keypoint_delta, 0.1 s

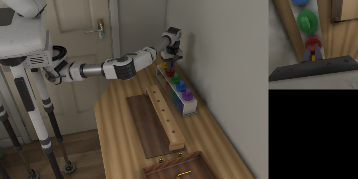R 202 830 1182, 1 100 0, -95 0 -32, 11. Camera 943, -1 64 77, 100 1 0

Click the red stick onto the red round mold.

R500500500524499507476500492
